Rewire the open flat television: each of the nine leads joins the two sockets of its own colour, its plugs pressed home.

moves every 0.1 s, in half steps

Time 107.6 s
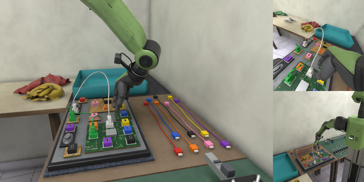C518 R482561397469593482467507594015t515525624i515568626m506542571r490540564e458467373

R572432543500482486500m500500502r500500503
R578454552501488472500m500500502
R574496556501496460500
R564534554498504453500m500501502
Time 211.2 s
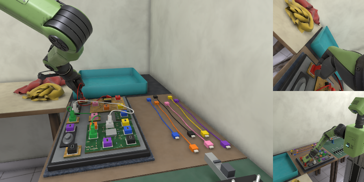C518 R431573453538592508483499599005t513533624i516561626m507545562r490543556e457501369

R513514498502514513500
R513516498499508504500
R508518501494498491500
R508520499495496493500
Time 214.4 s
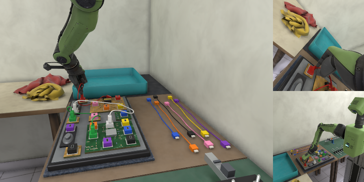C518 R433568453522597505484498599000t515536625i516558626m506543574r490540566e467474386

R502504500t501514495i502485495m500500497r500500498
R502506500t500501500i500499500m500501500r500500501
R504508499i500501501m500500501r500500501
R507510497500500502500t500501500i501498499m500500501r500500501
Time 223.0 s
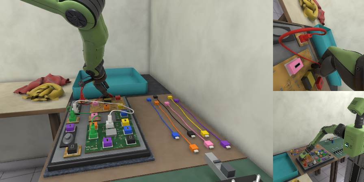C518 R462576459542588524452499588000t515537625i516556626m507543574r490540566e466485373

Ri500501500
hold
hold
hold
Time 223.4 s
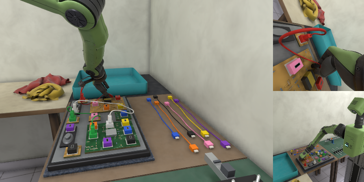C518 R462576459542588524452499588000t515537624i516557626m507543574r490540566e466485373

R500498502t500492500i499507500
R497496504502500500500t500488500i499512500
R495494505
R495492505
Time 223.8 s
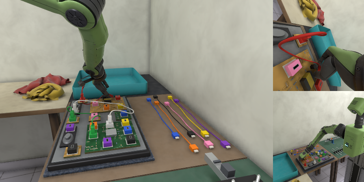C518 R461576460542588524452498588015t515526624i515568626m507543574r490540566e466485373

R497486508i500502500
R499482508498500500500
R508476512496500499500
R518474513494500499500
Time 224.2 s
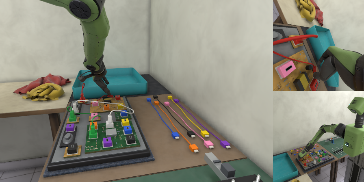C518 R462571462542588523452500588016t515525624i515569626m507543574r490540566e468480377

R514482511494502499500
R505492505
hold
hold
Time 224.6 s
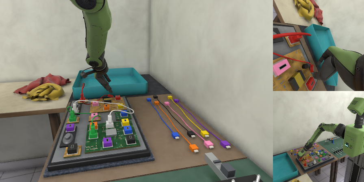C518 R464570463542588521453502588016t515525624i515569626m507543574r490540566e469475381

R500498498
hold
R500498500498498498500
R500492500494492491500
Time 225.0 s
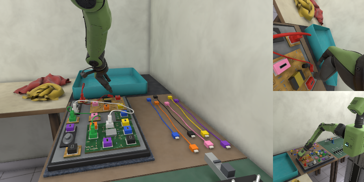C518 R464569463543588521452503588016t515525624i515569626m507543574r490540566e469474381

R500486498489484484500
R498480498483478471500
R499478496480478462500
R504478490488500463500
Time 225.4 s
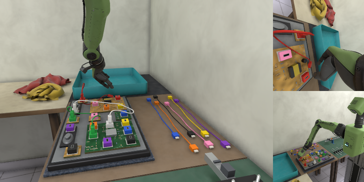C518 R465565462560578518444525579016t515525624i515569626m507543574r490540566e468462394

R516478480500522467500
R531482465498522463500
R540492456493512458500
R540498458493512468500
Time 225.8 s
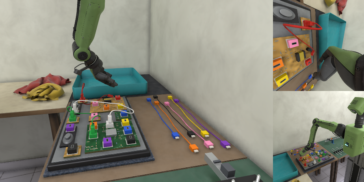C518 R471561455578562508462538584016t515525624i515569626m507543574r490540566e466457403

R535500463501516482500
R525502476501512492500
R510502488
hold
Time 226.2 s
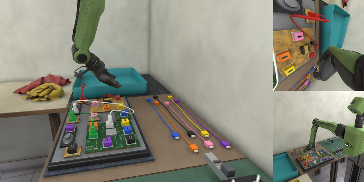C518 R477561450583555502471540587016t515525624i515569626m507543574r490540566e465457404

hold
hold
hold
B500500505
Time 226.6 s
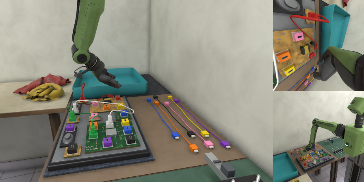C518 R476561450583555502471541587016t515525624i515569626m507543574r490540566e465457404

B500500519
B500500537
R497498504 B500500549
B500500548
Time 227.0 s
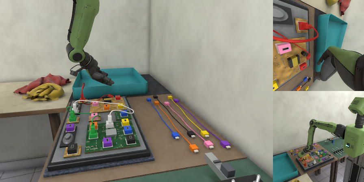C518 R464561464583555511462540583016t515525624i515569626m507543574r490540566e460457414

R498500502 B500500536
R500500498 B500500516
R503500496
hold
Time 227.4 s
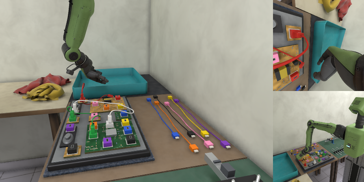C518 R459561469582555515458541581016t515525624i515569626m507543574r490540566e454457422

hold
hold
hold
hold
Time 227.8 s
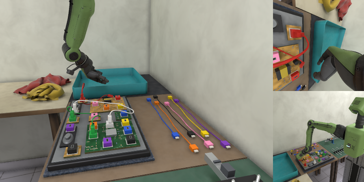C518 R459561469582555515458541581016t515525624i515569626m507543574r490540566e455457422

hold
R512504490504508503500
R522510479505516507500
R524526478500512514500
